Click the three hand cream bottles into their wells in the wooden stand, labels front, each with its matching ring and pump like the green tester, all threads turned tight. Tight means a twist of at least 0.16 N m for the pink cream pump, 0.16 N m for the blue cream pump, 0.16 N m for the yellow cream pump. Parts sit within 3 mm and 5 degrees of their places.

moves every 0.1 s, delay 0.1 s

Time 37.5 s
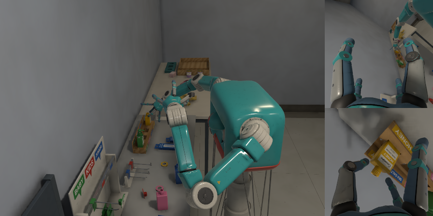C526 R467754759427568509488500401051t500465625i592500612m500529624r404500609e559674722 L504637554491508599597522507126t500573623i573500623m500427623r427500623e527690462

R519464459496502501500
R511470446496502501500
R505475438496502500500
R500481435495503500500
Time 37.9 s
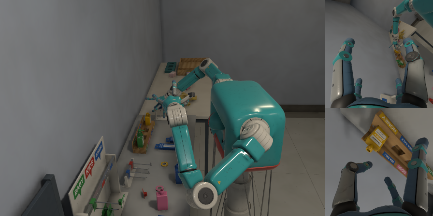C526 R475740741427568509484495401043t500472623i592500612m500528623r404500609e567653724 L504637554491508599597522507126t500573623i573500623m500427623r427500623e527690462

R497487434495503501500
R495492433495503501500
R495495433494503500500
R494498433494503500500
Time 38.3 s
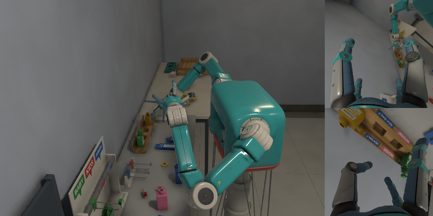C526 R474735713427568508479488403043t500472623i592500612m500528623r404500609e564650723 L504637554491508599597522507126t500573623i573500623m500427623r427500623e527690462

R494501434495503501500
R494503434496503501500
R494504434496503500500
R495504436496503500500
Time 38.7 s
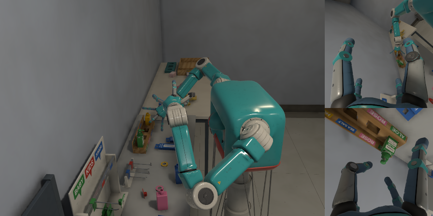C526 R472735684427568506474481405043t500472623i592500612m500528623r404500609e556665722 L504637554491508599597522507126t500573623i573500623m500427623r427500623e527690462

R497504440497503501500
R499502451498502501500
R500501464498501500500
R500500480
